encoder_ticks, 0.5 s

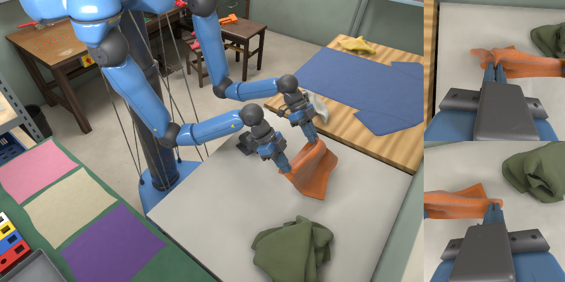R joints -27 16 106 -15 -84 20, 605 -15 301, 65 4 -76, 5 -100 0, 4. L joints 0 9 112 11 -76 -13, 621 175 297, 69 -19 -70, -26 -97 0, 7. Torso joints 660. Base. Camera 780 -615 1047, -44 53 -72, 79 61 -3
1743,2233,3249,1876,1091,2281,4,2049,2154,3319,2175,1179,1895,7,660,0,0,2048

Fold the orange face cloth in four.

1704,2246,3326,1832,1040,2290,0,2060,2138,3434,2157,1136,1933,5,660,0,0,2048
